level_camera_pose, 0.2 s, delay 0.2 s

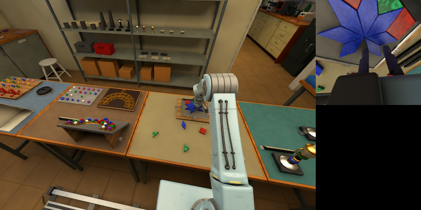R 293 661 623, 15 98 10, 80 -18 57, 32. Base. Camera 703, 0 71 71, 100 0 0
R573665406515598510580482557032 B500500500

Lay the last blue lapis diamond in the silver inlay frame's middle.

R563661395510599507584488553035
